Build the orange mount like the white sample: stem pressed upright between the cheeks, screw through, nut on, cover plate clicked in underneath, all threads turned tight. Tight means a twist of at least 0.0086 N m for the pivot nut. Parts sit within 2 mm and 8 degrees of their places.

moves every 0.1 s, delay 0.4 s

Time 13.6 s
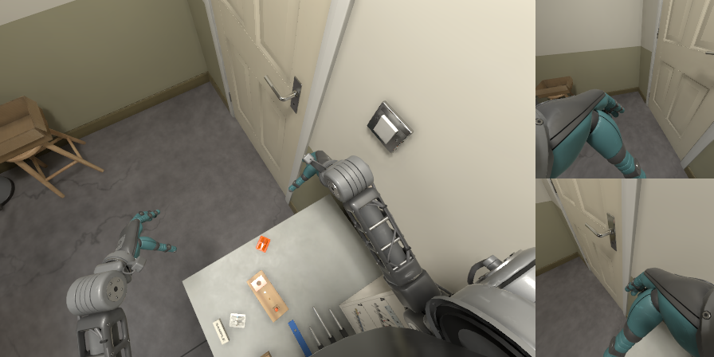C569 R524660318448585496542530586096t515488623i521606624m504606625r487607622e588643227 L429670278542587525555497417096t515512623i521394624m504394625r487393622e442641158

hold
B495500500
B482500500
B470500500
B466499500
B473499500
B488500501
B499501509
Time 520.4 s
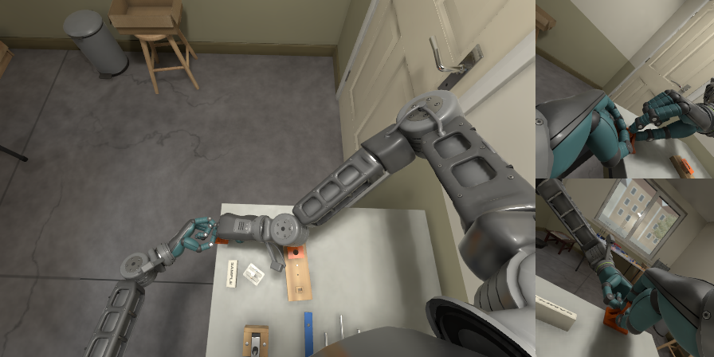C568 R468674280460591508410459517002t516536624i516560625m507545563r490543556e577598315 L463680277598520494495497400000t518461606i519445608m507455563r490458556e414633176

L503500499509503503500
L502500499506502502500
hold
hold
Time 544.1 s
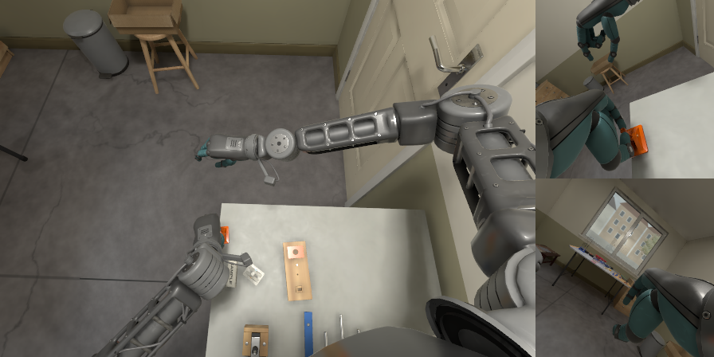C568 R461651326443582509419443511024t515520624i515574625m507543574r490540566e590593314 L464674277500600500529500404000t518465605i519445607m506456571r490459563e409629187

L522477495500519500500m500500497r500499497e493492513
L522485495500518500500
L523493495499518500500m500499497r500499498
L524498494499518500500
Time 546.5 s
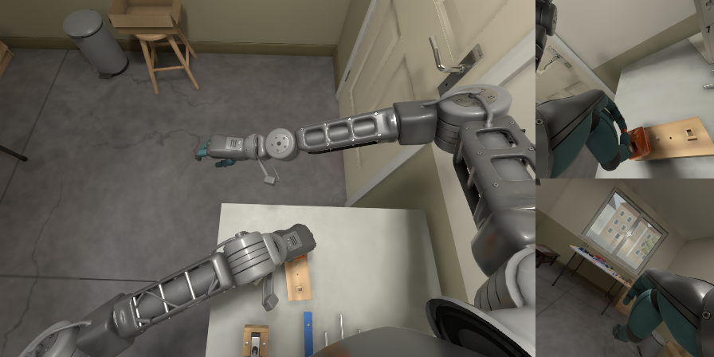C568 R461651326443582509419443511024t515520624i515574625m507543574r490540566e590593314 L517660265500600500409500460000t518465606i519446608m506455563r490457555e414622218

L500500501500500500500
hold
hold
L499511501502505495500
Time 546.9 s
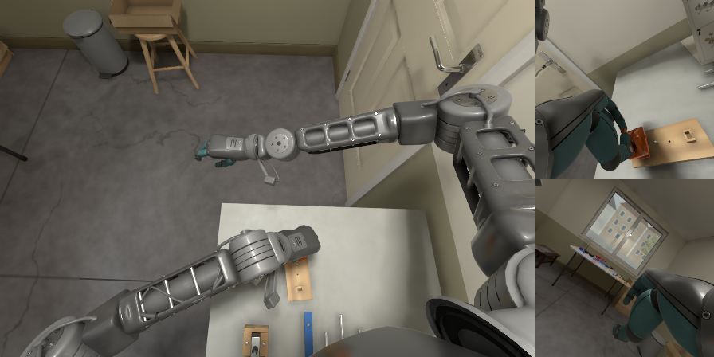C568 R461651326443582509419443511024t515520624i515574625m507543574r490540566e590593314 L519660264500600500407500464000t518465606i519446608m506455563r490457555e415622219

L498521503504510491500
L497517502503507493500
L499506501
hold
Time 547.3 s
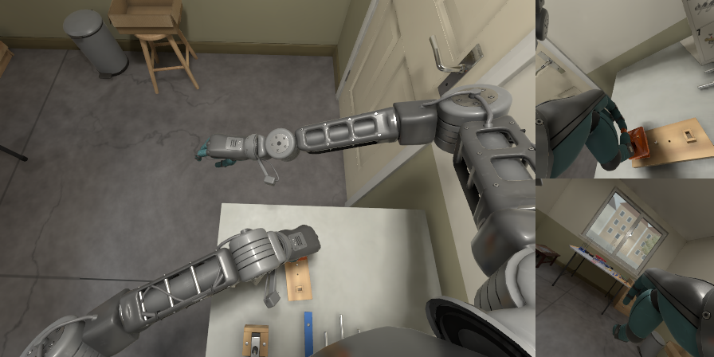C568 R461651326443582509419443511024t515520624i515574625m507543574r490540566e590593314 L519660265501600500407500464000t518465606i519446608m506455563r490457555e415622219

hold
hold
L500501500499500501500
L501503501
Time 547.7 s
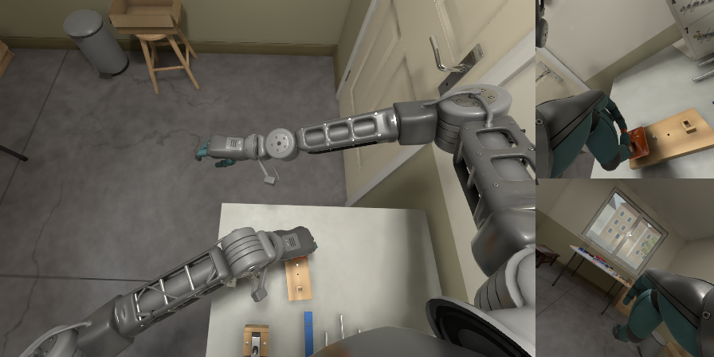C568 R461651326443582509419443511024t515520624i515574625m507543574r490540566e590593314 L518666266510599503404510473000t518465606i519446608m506455563r490457555e412622215

L501503501
L500502500
hold
L500502500
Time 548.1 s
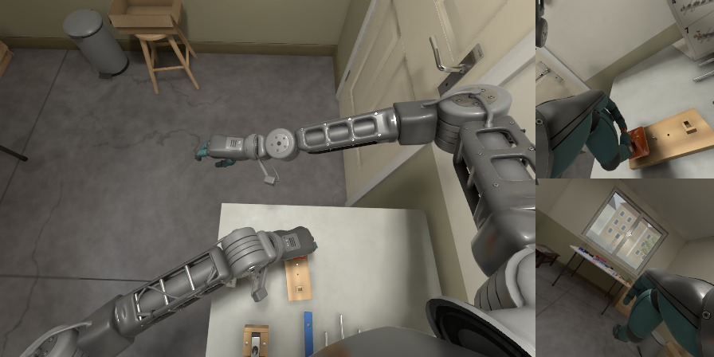C568 R461651326443582509419443511024t515520624i515574625m507543574r490540566e590593314 L518667265509600503404510473000t518465606i519446608m506455563r490457555e412622216

hold
L500501500
hold
L500501500
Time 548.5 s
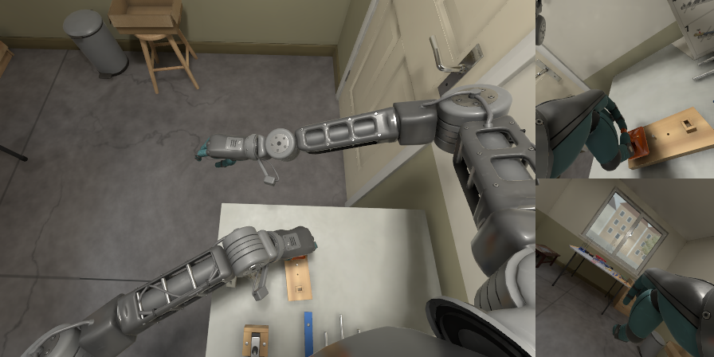C568 R461651326443582509419443511024t515520624i515574625m507543574r490540566e590593314 L518668266509600502404509473000t518465606i519446608m506455563r490457555e413622216

hold
hold
hold
hold
hold
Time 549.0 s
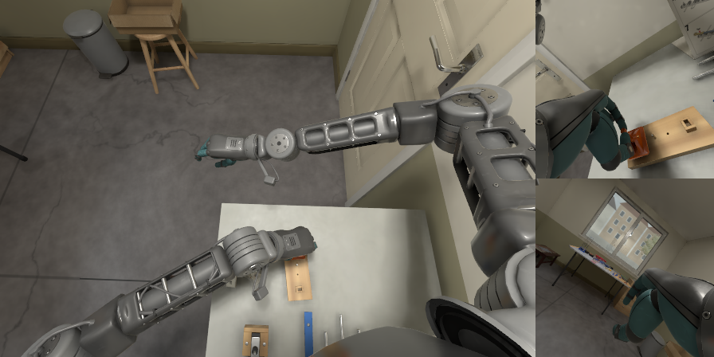C568 R461651326443582509419443511024t515520624i515574625m507543574r490540566e590593314 L518668266509600502404509473000t518465606i519446608m506455563r490457555e413622216

hold
L500501500t500497499i501505496
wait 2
L501501500
hold
L500500500
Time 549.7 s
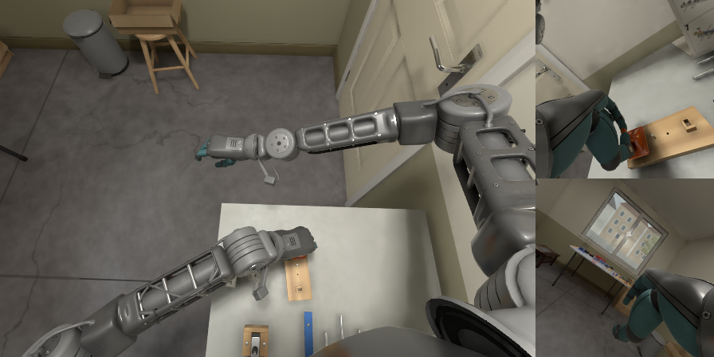C568 R461651326443582509419443511024t515520624i515574625m507543574r490540566e590593314 L518668266509600502404509473000t518465606i520446608m506455563r490457555e413622216

hold
hold
hold
hold
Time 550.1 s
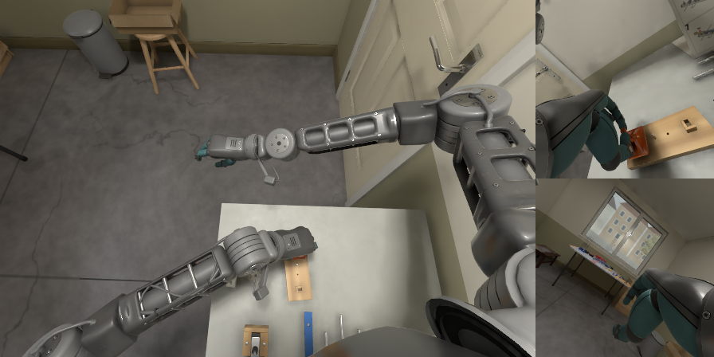C568 R461651326443582509419443511024t515520624i515574625m507543574r490540566e590593314 L519669266509600502404509473000t518465606i520446607m506455563r490457555e413623216

hold
Li500504498
Lt500499500i500502499
Lt500501500i500499500
Lt500503500i500498500
Lt500505501i500496500
hold
Lt500499500i500496500m500501503r500501503
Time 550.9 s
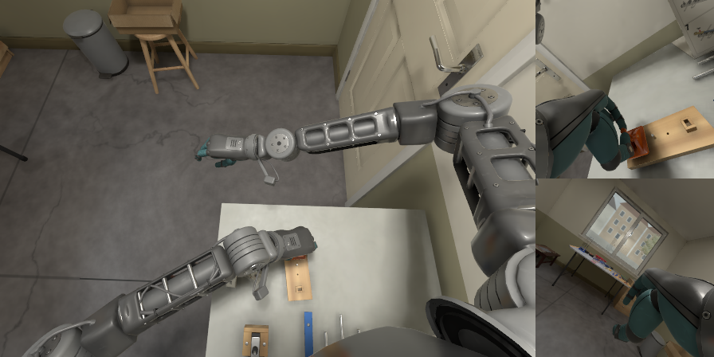C568 R461651326443582509419443511024t515520624i515574625m507543574r490540566e590593314 L519668266509600502404509473000t518465606i519445608m506455563r490457555e413622216

Li499497500m500500506r500502506
Lm500500506r500503506
Lm500500506r500501506
Lm500501505r500500504
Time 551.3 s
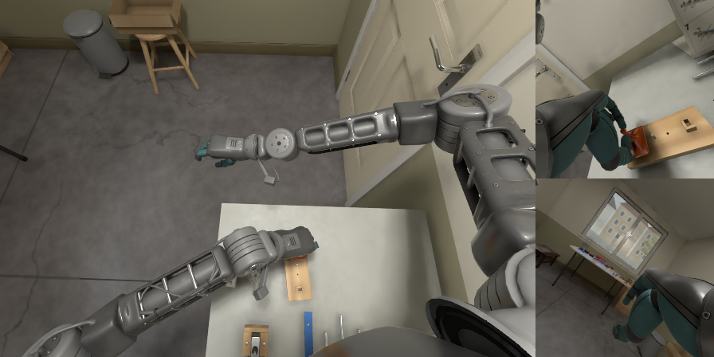C568 R461651326443582509419443511024t515520624i515574625m507543574r490540566e590593314 L519669266509600502404509473007t518470607i519442608m506455563r490457555e413622216

Lm500500502r500500503
Lm500500502r500500502
hold
L500497500499500502500
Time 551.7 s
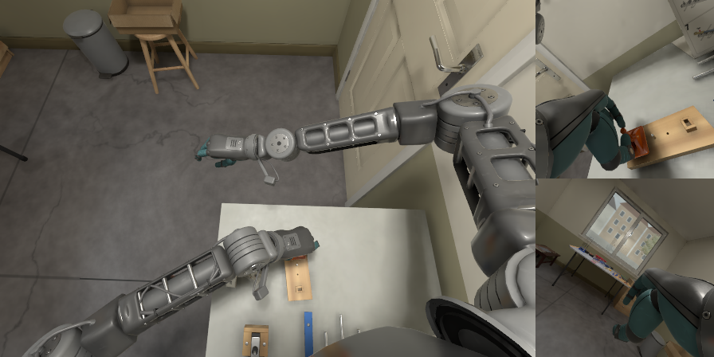C568 R461651326443582509419443511024t515520624i515574625m507543574r490540566e590593314 L519669266509600502404509473005t518468606i518439608m506456570r490460563e413623216

L500493500498500504500m500500501
L500491501498500505500
L500491500499500506500
L500493500499500505500
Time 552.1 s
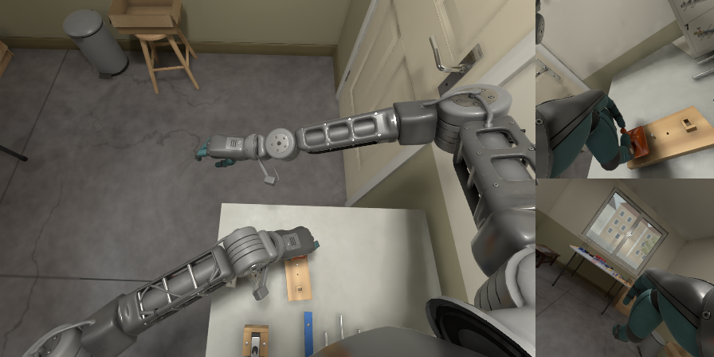C568 R461651326443582509419443511024t515520624i515574625m507543574r490540566e590593314 L518669266508600502404509473005t518467606i518438608m506457574r490460566e413623216

hold
hold
L499498499t500498500i500503500
L499496499t499495500i500505500
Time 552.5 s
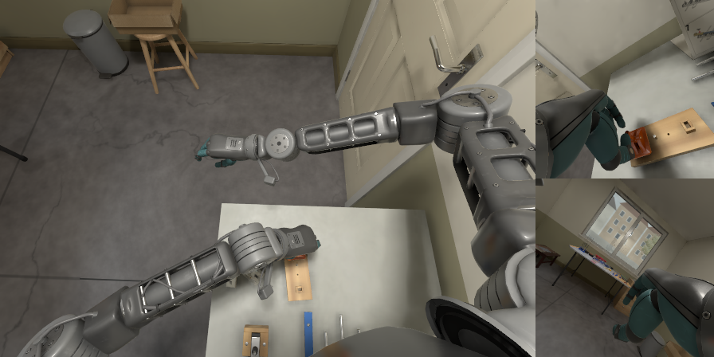C568 R461651326443582509419443511024t515520624i515574625m507543574r490540566e590593314 L518665266501600500404501473005t518467606i518438608m506457574r490460566e414621220

L500497499i500505500
Lt500497500i501505500
Li501505500
Li500505499
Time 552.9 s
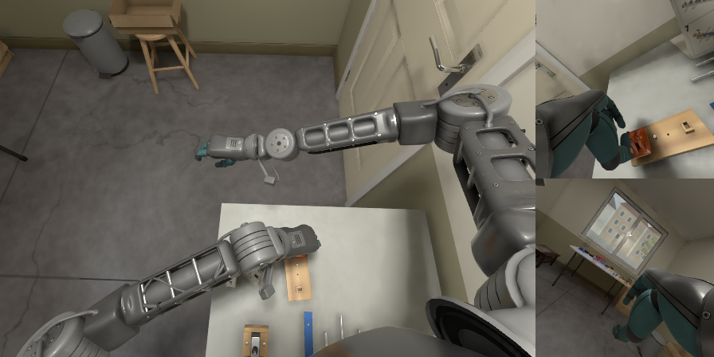C568 R461651326443582509419443511024t515520624i515574625m507543574r490540566e590593314 L518664265500600499404500473002t518465606i518441608m506457574r490460566e415620221

Lt500498500
Lt500497500
Lt500496500
L500501501501500499500t500496500i500501500
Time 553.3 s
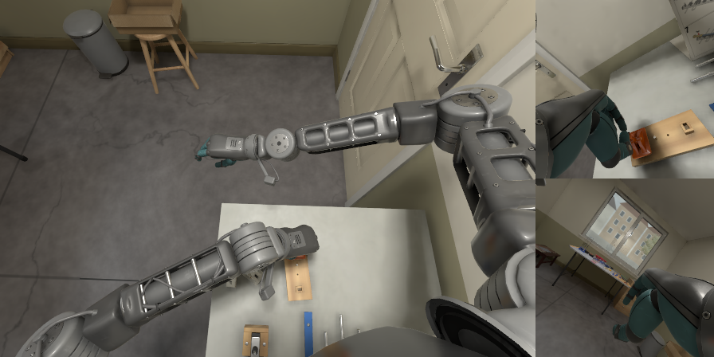C568 R461651326443582509419443511024t515520624i515574625m507543574r490540566e590593314 L518663265500600499404500473000t518462606i519446608m506457574r490460566e415620221

Lt501496497i501505497m500500499r500500499
L499502500t501499498i501504498m500500497r500500497
L500502500t500499499m500500497
L500502500m500500497r500500497
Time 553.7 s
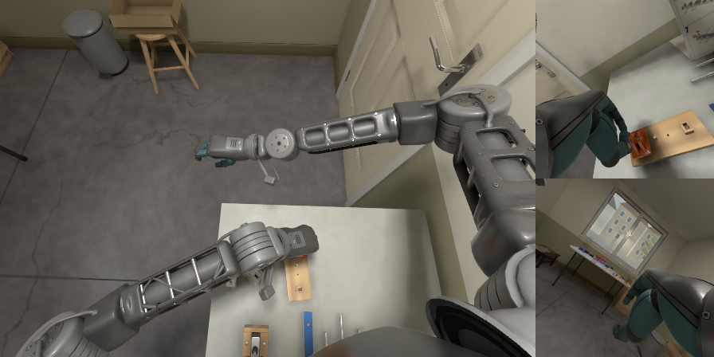C568 R461651326443582509419443511024t515520624i515574625m507543574r490540566e590593314 L518663265500600500404500473000t518460607i519447608m506457574r490460566e415620221

L500502500i500502499m500500497r500499497
hold
L500502500
L500502500
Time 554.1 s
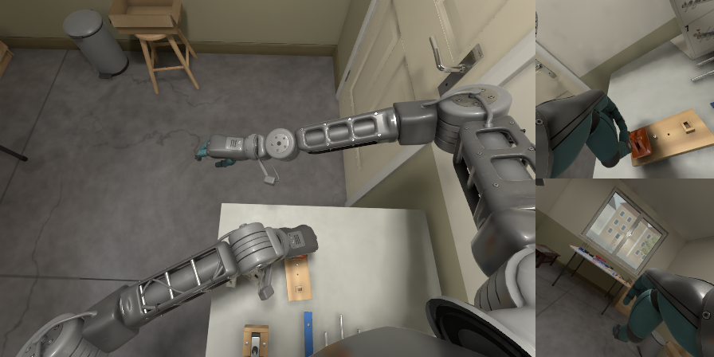C568 R461651326443582509419443511024t515520624i515574625m507543574r490540566e590593314 L518664266501600500404501473000t518460606i520449607m506457571r490460563e414621220

L500500500
Lt500498499i500501500
hold
Lt500499499
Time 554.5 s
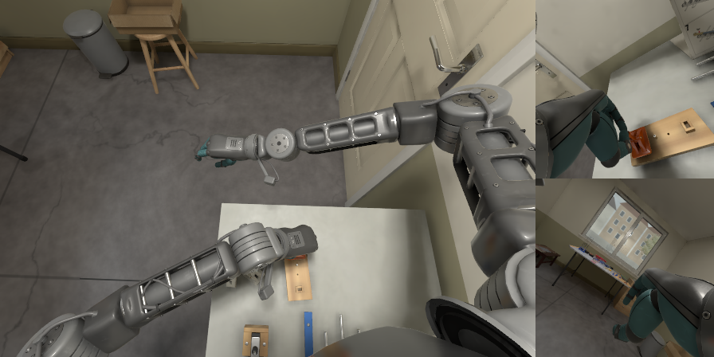C568 R461651326443582509419443511024t515520624i515574625m507543574r490540566e590593314 L518665266501600500404501473000t517460606i519449607m506457569r490459561e415621220

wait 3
L500503499
L499505498
L498507498
L498509499
L498510499i500500501
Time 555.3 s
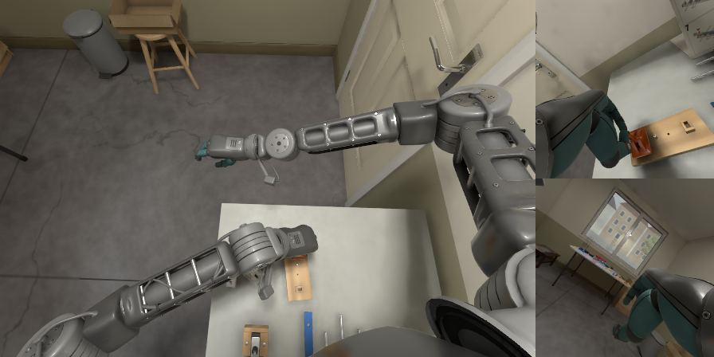C568 R461651326443582509419443511024t515520624i515574625m507543574r490540566e590593314 L518665266501600500404501473000t517461606i519449607m506457569r490459561e415621220

L497510498t501496499i501502501r500500501
L497510498i500502501m500500501
L498510498r500501502
L498510498m500500502
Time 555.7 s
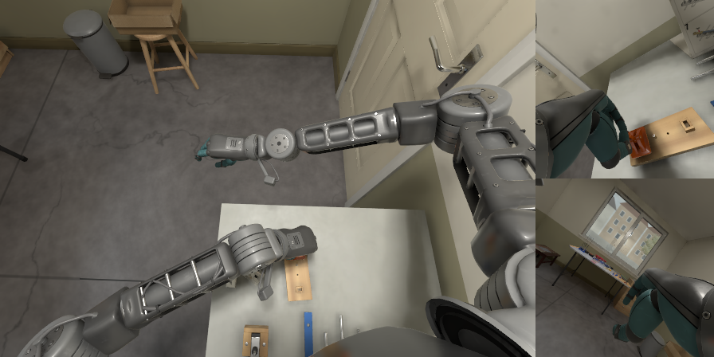C568 R461651326443582509419443511024t515520624i515574625m507543574r490540566e590593314 L518666266501600501404501473000t517461605i520450605m506457569r490459561e414621219

Lt501495499i500503501
hold
hold
L499508498
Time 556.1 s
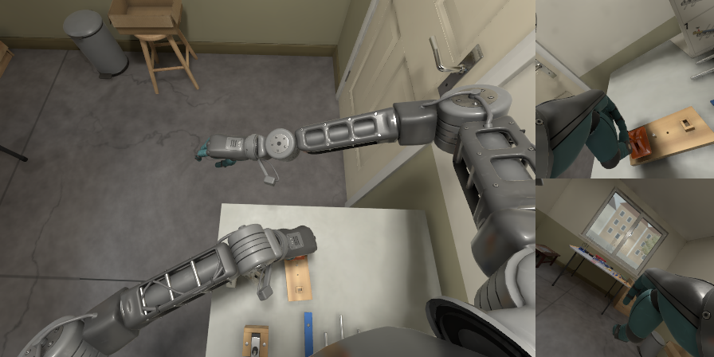C568 R461651326443582509419443511024t515520624i515574625m507543574r490540566e590593314 L518666266501600501404502473000t517461605i520449605m506457569r490459562e414621219

L499505498
L499503499
L500501499
L500497499
L500493499
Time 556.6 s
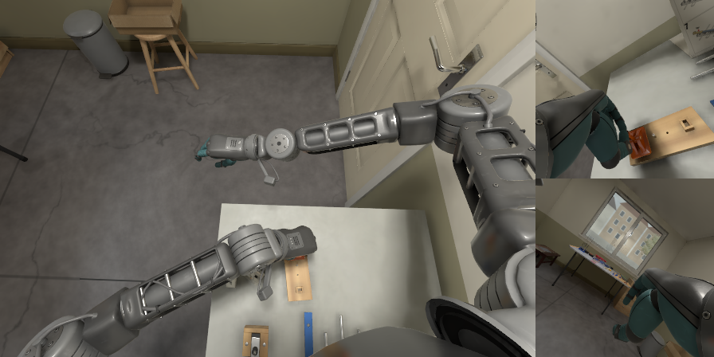C568 R461651326443582509419443511024t515520624i515574625m507543574r490540566e590593314 L518666265501600501404501473000t517461605i520449605m506457570r490460563e414621219

L500490500t501495498i501504498
L500489500t501494498i501505498m500500499
L500492501t501494497i501505497r500499499
Lt501493497i501506497
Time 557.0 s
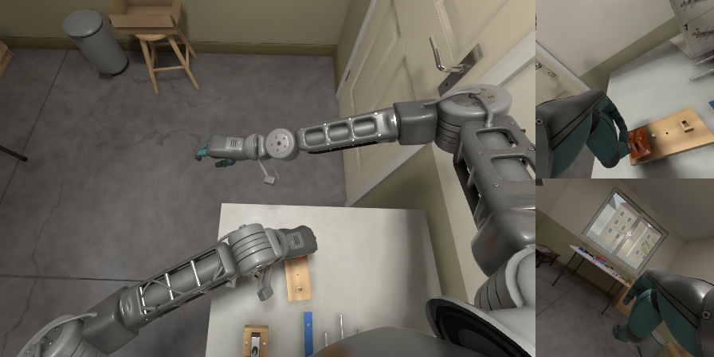C568 R461651326443582509419443511024t515520624i515574625m507543574r490540566e590593314 L518664265501600500404501473000t518460606i519449607m506457570r490460563e414621220

Lt501493496i501507496
L500500500t501492496r500500499
R500500500 Lt501495497i500505497r500501500
L500501500t500503499i499496499m500500502r500501502
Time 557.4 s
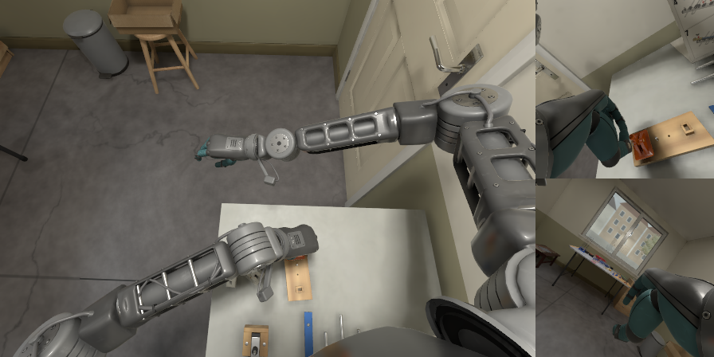C568 R461651326443582509419443511024t515520624i515574625m507543574r490540566e590593314 L518661265501600500404501473000t518460606i520449607m506457570r490459562e414620221

L500504500500500501500t500510501i498488501m500500504r500501504
L500507500t500512502i498485501m500500504r500500504
L500508500i498489501
L500509500t500503499
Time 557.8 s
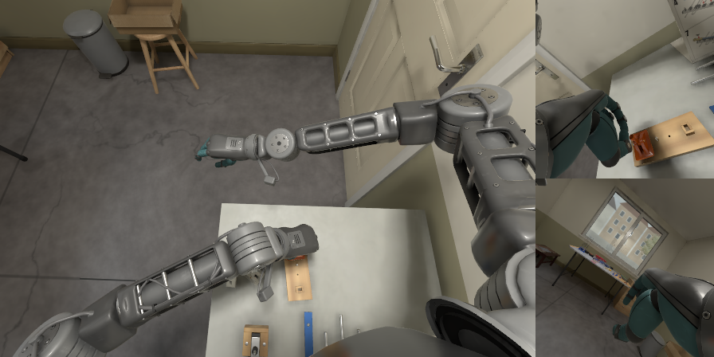C568 R461651326443582509419443511024t515520624i515574625m507543574r490540566e590593314 L518661265501600500404501473000t518460606i521450607m506457570r490459562e414620221

L500509500i499499500
L500509500t500499499i499501500
L500508500
L500507500i500501500
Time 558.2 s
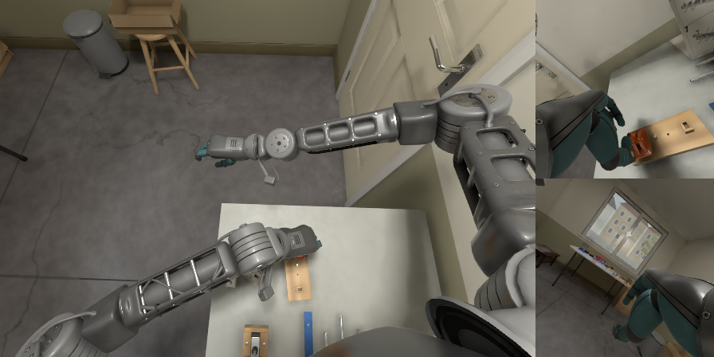C568 R461651326443582509419443511024t515520624i515574625m507543574r490540566e590593314 L518664265500600500404500473011t518471608i518435608m506457574r490460566e414620220

L500505500
hold
hold
Lt500498500i500503500
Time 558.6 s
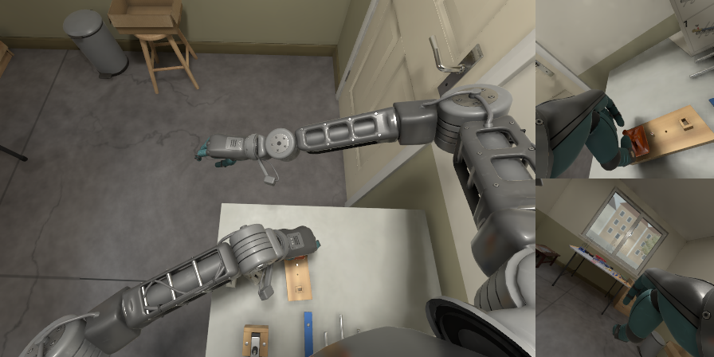C568 R461651326443582509419443511024t515520624i515574625m507543574r490540566e590593314 L518667265500600500404500473010t518471606i517435608m506457574r490460566e415621219

Lt500496500i501505500
Lt500496500i501505500
Lt500497500i501505500
Lt500498500i500505500
Lt500498500i500505500
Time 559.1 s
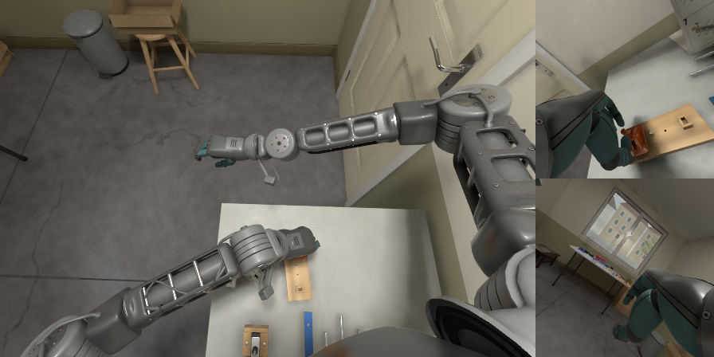C568 R461651326443582509419443511024t515520624i515574625m507543574r490540566e590593314 L518668265500600500404500473009t518470606i518436608m506457574r490460566e415622219

Lt500498500i500505500
Lt500500499i500501499
Lt501498498i501503497m500500498r500500498
Lt501497498i501504497m500500497r500500497
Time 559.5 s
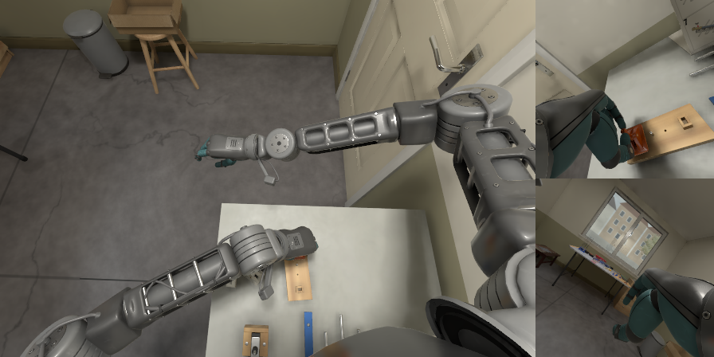C568 R461651326443582509419443511024t515520624i515574625m507543574r490540566e590593314 L518668265500600500404500473001t518466606i519443608m506457574r490460566e415622219

Lt500496498i501505498m500500497r500500497
Lt500496498m500500497r500500497
Lt500495498m500500497r500500497
Lm500500497r500500497
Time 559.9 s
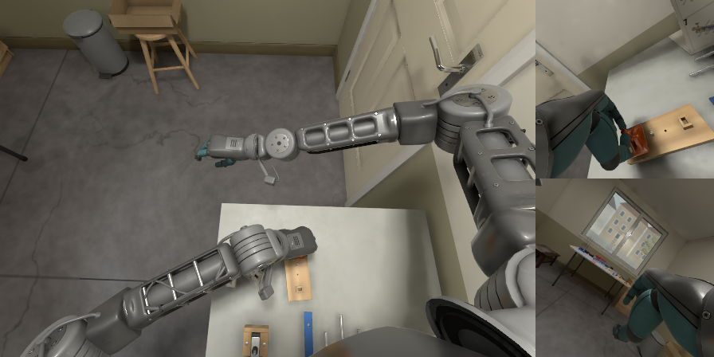C568 R461651326443582509419443511024t515520624i515574625m507543574r490540566e590593314 L518668265500600500404500473000t518466606i519444608m506457573r490460566e415622219

Lm500500497r500500497
hold
Lm500500497r500499497
hold
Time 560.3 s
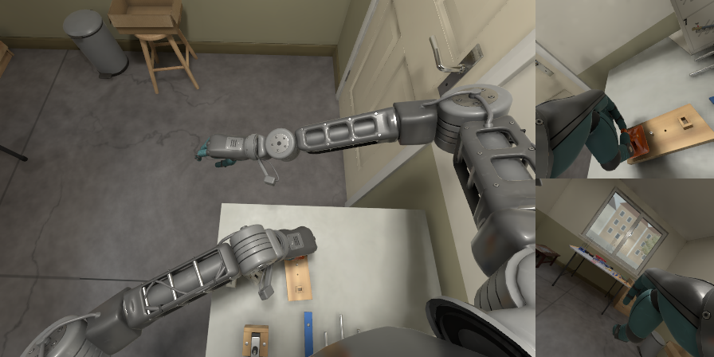C568 R461651326443582509419443511024t515520624i515574625m507543574r490540566e590593314 L518668265500600500404500473000t518465606i519445608m507457569r490459561e415622219

L500499500
L500496500m500499498r500499499
L500492500
L500489500
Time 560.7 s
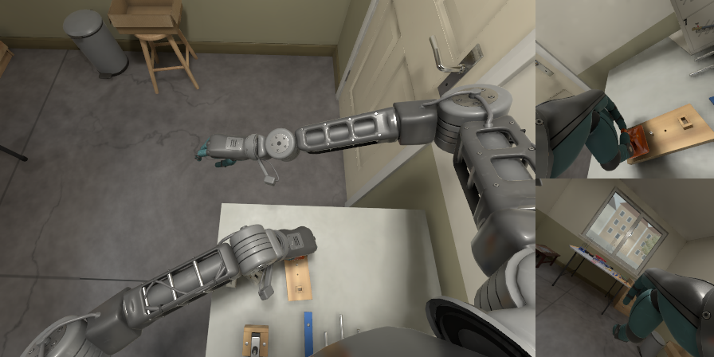C568 R461651326443582509419443511024t515520624i515574625m507543574r490540566e590593314 L518668265500600500404500473000t518465606i519445608m507457565r490459557e415622219

L500487500
L500485500
L500487500
L500491500
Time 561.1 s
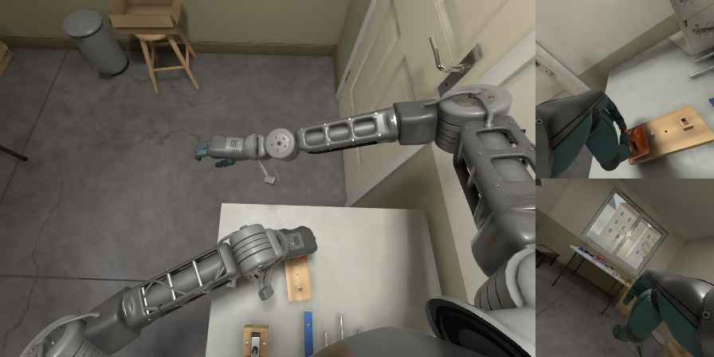C568 R461651326443582509419443511024t515520624i515574625m507543574r490540566e590593314 L518666265500600500404500473000t518465606i519445608m507456563r490458556e415621220

L500495500
hold
hold
L501513500501502496500
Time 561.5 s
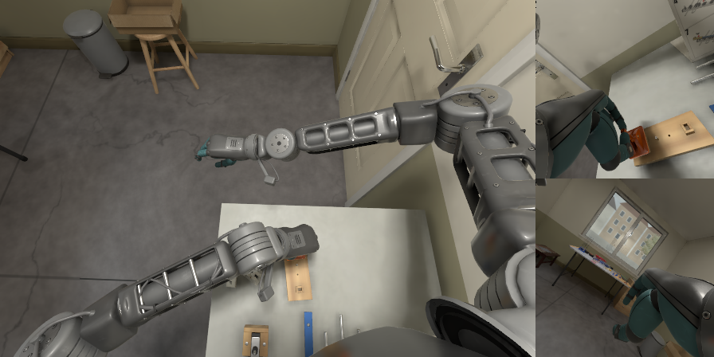C568 R461651326443582509419443511024t515520624i515574625m507543574r490540566e590593314 L518661265500600500404500473000t518465606i519445608m507456563r490458556e414620221

L501524500502503494500
L500521499501502496500
L501510500
L501504501
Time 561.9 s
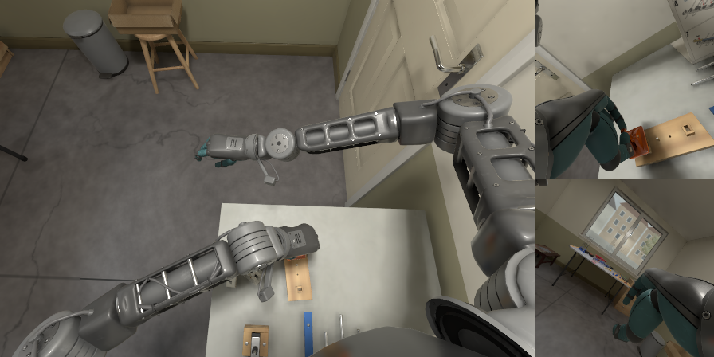C568 R461651326443582509419443511024t515520624i515574625m507543574r490540566e590593314 L518660266501600501404501473000t518465606i519445608m507456563r490458556e414620220

L500503501
hold
L500502499
hold
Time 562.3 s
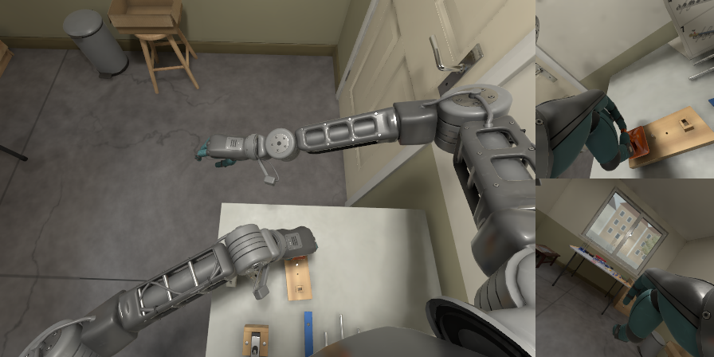C568 R461651326443582509419443511024t515520624i515574625m507543574r490540566e590593314 L518667266505600502403506476000t518465606i519445608m507456563r490458556e414622218

hold
hold
hold
L500501500
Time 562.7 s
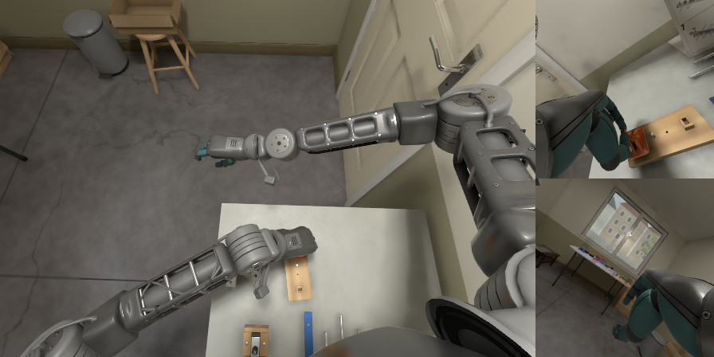C568 R461651326443582509419443511024t515520624i515574625m507543574r490540566e590593314 L518668265505600502403506476000t518465606i519445608m507456563r490458556e414622217

hold
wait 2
Lt500498500i500503499
Lt500500499i500501500
Lt500502500i500498500
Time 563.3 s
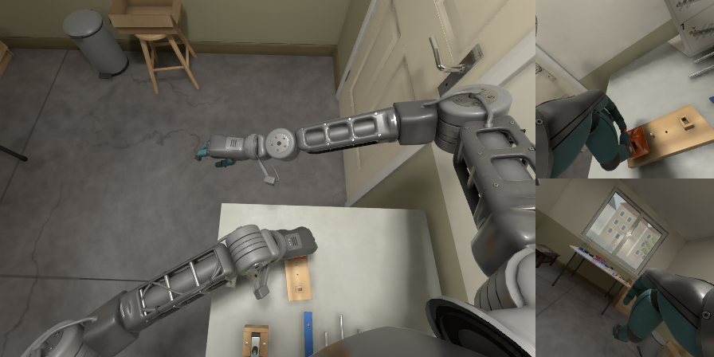C568 R461651326443582509419443511024t515520624i515574625m507543574r490540566e590593314 L518668265506600502403506476000t518465606i519445608m507456563r490458556e414622217

Lt500504500i500496499
Lt500509500i499489499m500501503r500501502
Lt500507501m500500506r500501505
Lt500502500i499494500m500501507r500501505
Lm500500506r500501506
Lt500498500m500500505r500501505
hold
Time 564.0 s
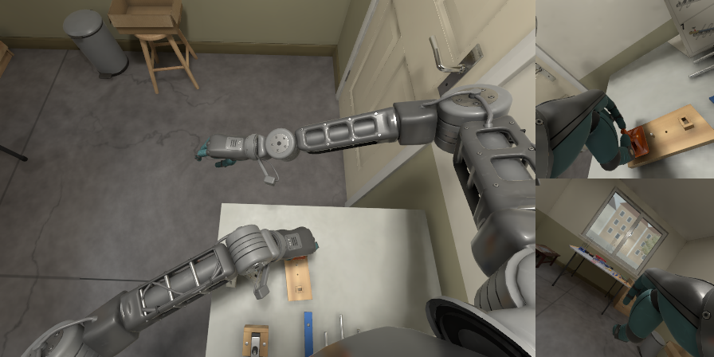C568 R461651326443582509419443511024t515520624i515574625m507543574r490540566e590593314 L518668265505600502403506476007t517470606i518440607m507456564r490458556e414622217

Lr500500502
Li500501500m500500501
hold
L500494500t499509501i499492500
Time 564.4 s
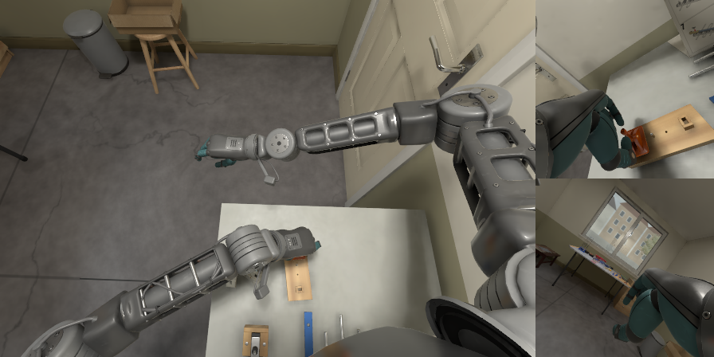C568 R461651326443582509419443511024t515520624i515574625m507543574r490540566e590593314 L518668265505600502403506476012t517472606i517434607m507457572r490460564e414622217

L500483500i499491500
L496475501502498497500t499507500
L490473502503495494500
L484477502505492491500
L482483503506490489500
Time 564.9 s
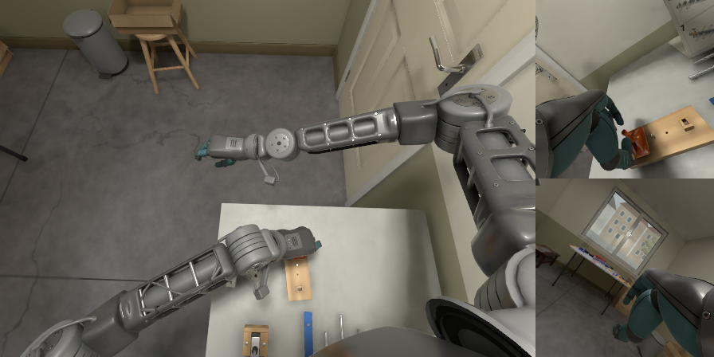C568 R461651326443582509419443511024t515520624i515574625m507543574r490540566e590593314 L518666265505600502403506476018t517476607i517430608m507457574r490460566e414622217

L481489503506489488500
L481491503506489488500
L481491503506489488500
L481491504506489489500
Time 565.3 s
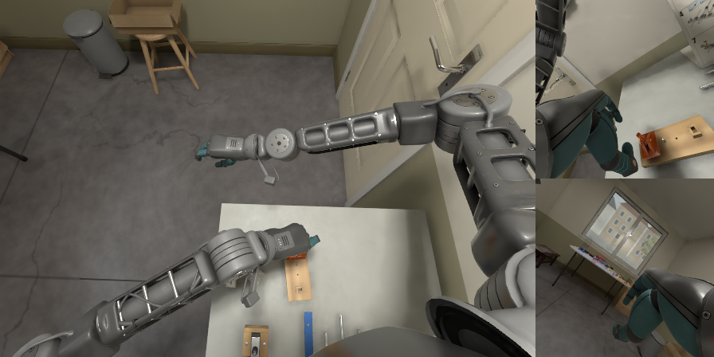C568 R461651326443582509419443511024t515520624i515574625m507543574r490540566e590593314 L514656267515598508407517468024t516480607i516426608m507457574r490460566e408620213

L482491503506489488500
L482490503506489488500
L483492503505490489500
L486493503505491491500
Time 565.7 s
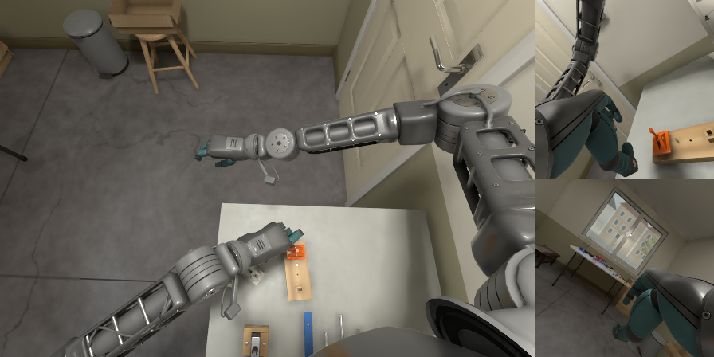C568 R461651326443582509419443511024t515520624i515574625m507543574r490540566e590593314 L506651268530593520418536456025t516480607i516426608m507457574r490460566e401620197

L490495502504493493500
L493497501503496495500
L496498501502498498500
hold
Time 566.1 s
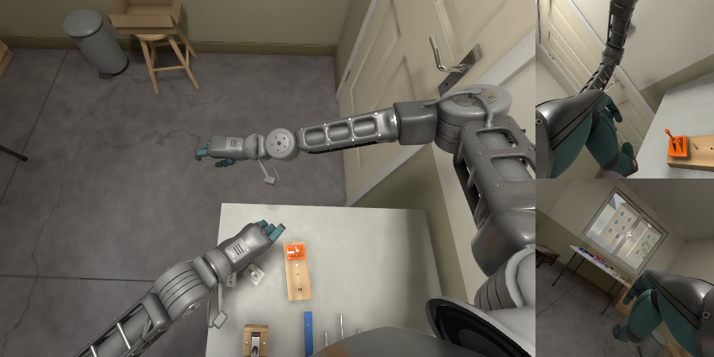C568 R461651326443582509419443511024t515520624i515574625m507543574r490540566e590593314 L499647270540585533433552448025t516480607i516426608m507457574r490460566e397618183

hold
L500500500
hold
hold
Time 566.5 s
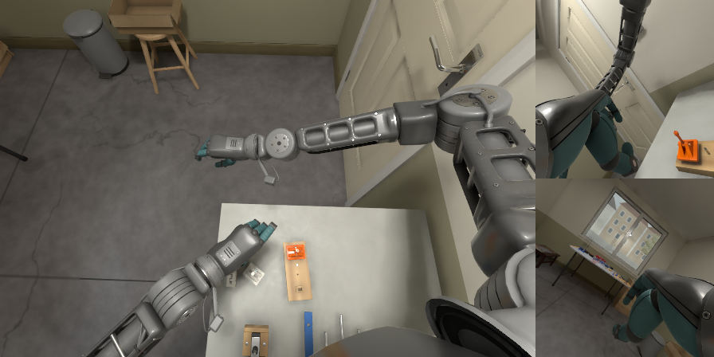C568 R461651326443582509419443511024t515520624i515574625m507543574r490540566e590593314 L497646271543582539439558446025t516480607i516426608m507457574r490460566e397618177

hold
hold
hold
hold
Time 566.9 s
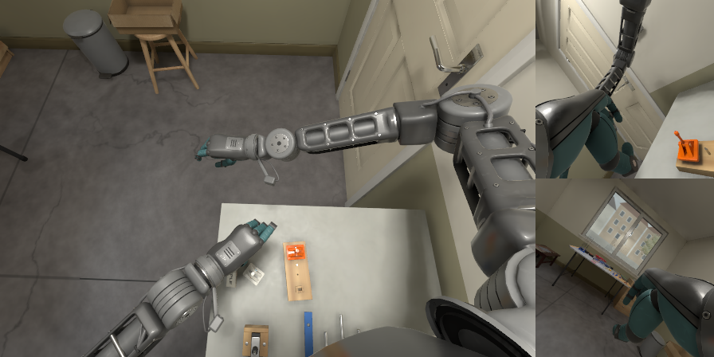C568 R461651326443582509419443511024t515520624i515574625m507543574r490540566e590593314 L497646271543582539439558446025t516480607i516426608m507457574r490460566e397618177

hold
hold
hold
hold
